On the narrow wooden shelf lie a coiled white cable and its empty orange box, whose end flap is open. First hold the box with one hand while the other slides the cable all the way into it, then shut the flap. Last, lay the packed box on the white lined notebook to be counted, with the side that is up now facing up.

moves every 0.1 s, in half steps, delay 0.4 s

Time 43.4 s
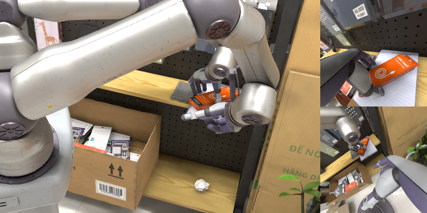C535 R538654466427556539567550555071t517488636i528614638m506537599r489531588 L556687549519598510548500412078t517496637i527401638m506401638r484401633

L429460494499528503500
L429464494499530503500
L431464493498528505500
L431464493498526505500
L442470497499522503500
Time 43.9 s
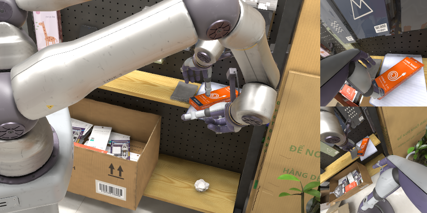C535 R538654466427556539567550555071t517488636i528614638m506537599r489531588 L543675548519598507533500406078t517496637i527401638m506401638r484401633

L461480498499516503500
L478490498499508503500
hold
L498500501
hold
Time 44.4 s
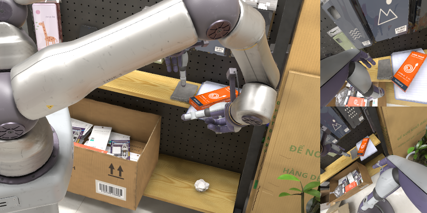C535 R538654466427556539567550555071t517488636i528614638m505537599r489531588 L526666546518598502509500400078t517496637i527401638m505401638r484401633

hold
hold
hold
hold
hold
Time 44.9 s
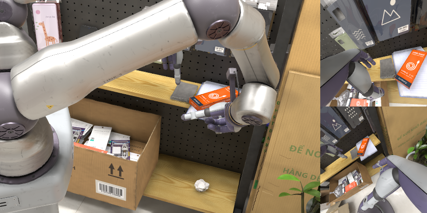C535 R538654466427556539567550555071t517488636i528614638m506537599r489531588 L524665546517599501507500400078t517496637i527401638m506401638r484401633

hold
hold
hold
hold
